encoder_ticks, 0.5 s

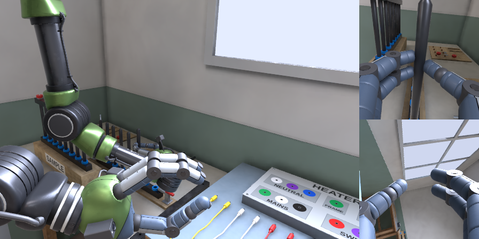R joints 0 -48 141 0 -28 1, 404 -221 422, 97 0 25, -25 0 97, 30, tips 0 -24 146, 12 23 147, -12 23 147. L joints -6 -3 69 -86 -100 -156, 289 396 186, -71 70 0, 70 71 0, 8, tips 0 13 143, 12 -12 146, -12 -12 146. Torso joints 751. Base. Camera 357 -504 619, 8 94 -34, 100 -8 3
2047,1501,3652,2043,1728,2054,30,0,-24,146,12,23,147,-12,23,147,1982,2018,2834,1074,909,270,8,0,13,143,12,-12,146,-12,-12,146,751,0,0,2048

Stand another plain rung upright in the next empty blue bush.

2047,1501,3652,2043,1728,2053,30,0,-24,146,12,23,147,-12,23,147,1995,2005,2840,1071,928,277,0,0,-7,134,12,7,137,-12,8,137,751,0,0,2048
